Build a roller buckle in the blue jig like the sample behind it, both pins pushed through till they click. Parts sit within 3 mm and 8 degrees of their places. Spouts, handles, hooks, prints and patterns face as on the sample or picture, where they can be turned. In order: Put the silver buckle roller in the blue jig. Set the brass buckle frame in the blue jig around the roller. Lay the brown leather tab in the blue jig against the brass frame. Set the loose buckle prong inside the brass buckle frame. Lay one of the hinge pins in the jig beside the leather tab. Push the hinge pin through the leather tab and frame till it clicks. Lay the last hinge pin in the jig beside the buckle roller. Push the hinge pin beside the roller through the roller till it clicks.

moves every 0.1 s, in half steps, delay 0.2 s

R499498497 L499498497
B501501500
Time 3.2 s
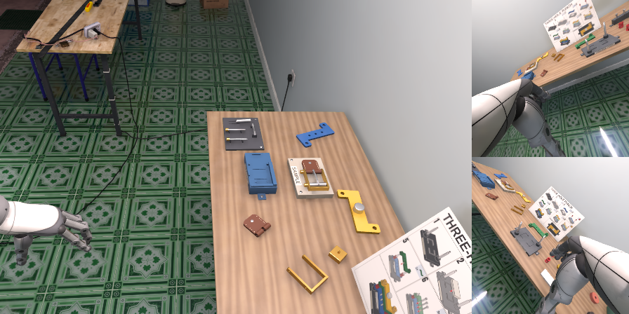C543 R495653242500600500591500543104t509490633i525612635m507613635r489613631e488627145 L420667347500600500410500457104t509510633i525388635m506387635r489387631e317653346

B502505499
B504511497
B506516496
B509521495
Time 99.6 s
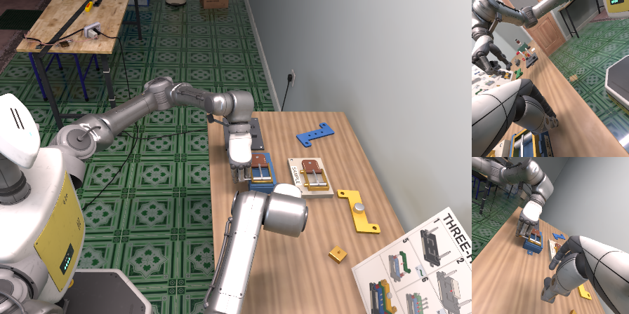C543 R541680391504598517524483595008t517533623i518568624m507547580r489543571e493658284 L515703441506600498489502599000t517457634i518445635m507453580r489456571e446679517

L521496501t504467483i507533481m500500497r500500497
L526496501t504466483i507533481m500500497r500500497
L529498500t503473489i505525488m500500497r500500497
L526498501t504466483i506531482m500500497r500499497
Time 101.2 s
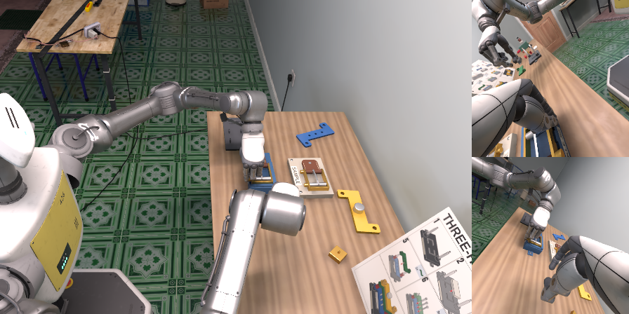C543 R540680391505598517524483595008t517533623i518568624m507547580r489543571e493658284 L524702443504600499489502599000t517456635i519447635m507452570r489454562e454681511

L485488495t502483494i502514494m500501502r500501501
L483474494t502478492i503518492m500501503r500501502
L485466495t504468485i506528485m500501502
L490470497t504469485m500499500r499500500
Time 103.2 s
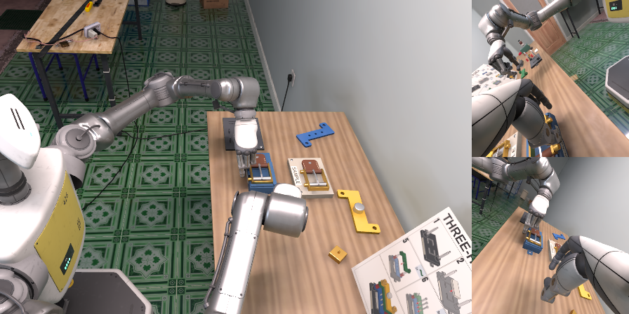C543 R541680391504598517524483595008t517533623i518568624m507547580r489543571e493658284 L519694448506600498489502599034t513483635i517414638m507453578r489457570e446674517

L459464587t500500499i500501500
L465468574t500499500
L472474560
L481482540i500501500
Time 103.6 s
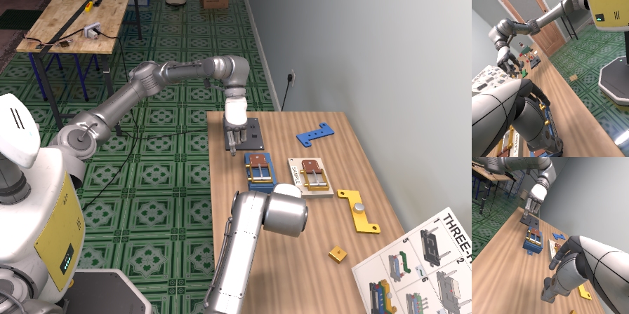C543 R541680391504598517524483595008t517533623i518568624m507547580r489543571e493658283 L510687468507600498489503599048t511493634i516406635m507453580r489457571e432669523

L489488523
L493494510
hold
hold
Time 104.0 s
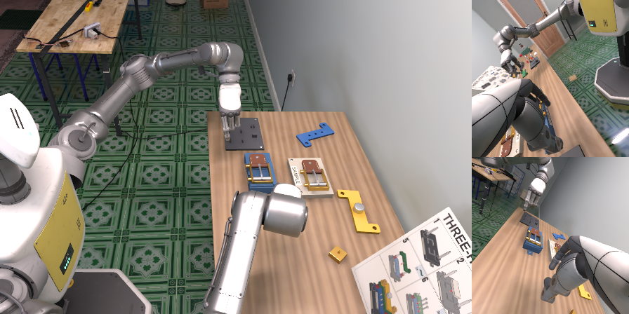C543 R541680391504598517524483595008t517533623i518568624m507547580r489543571e493658283 L506683477507600498489503599047t512492634i516406635m507453580r489457571e426665525

hold
hold
hold
hold
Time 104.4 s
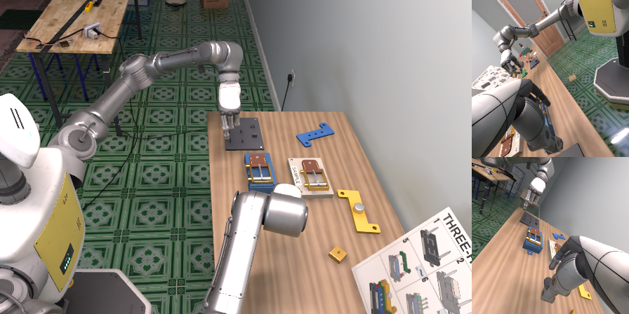C543 R541680391504598517524483595008t517533623i518568624m507547580r489543571e493658283 L505683478506600498489502599046t512492634i516406635m507453580r489457571e426665525

hold
hold
hold
hold
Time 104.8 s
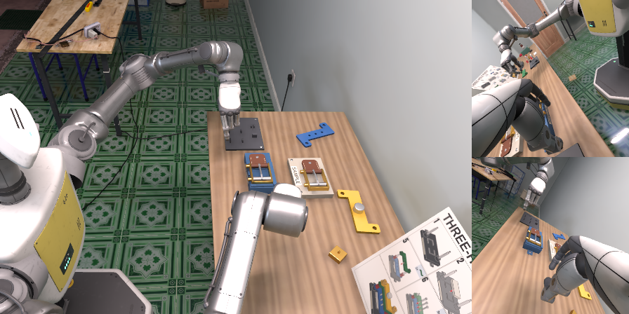C543 R541680391504598517524483595008t517533623i518568624m507547580r489543571e493658283 L505683478506600498489502599046t512492634i516406635m507453580r489457571e426665525

done
